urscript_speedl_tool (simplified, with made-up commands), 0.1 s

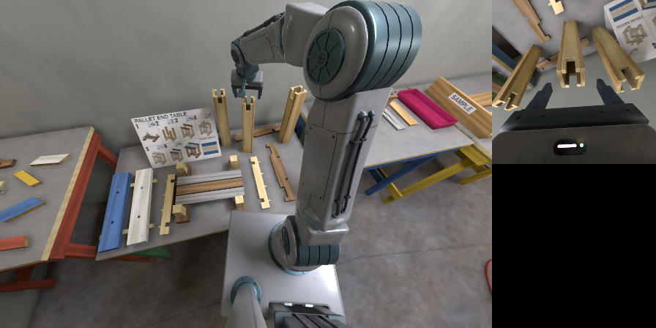R 7 431 613, 3 92 39, -100 -1 9, 87. Base. Camera 819, 0 85 53, 100 0 0

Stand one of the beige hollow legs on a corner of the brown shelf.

speedl(in_tool([0.024, -0.006, 0.129, 0.00, 0.00, 0.00]), a=5)
rq_move(52)
set_base([0.000, 0.000, 0.00])
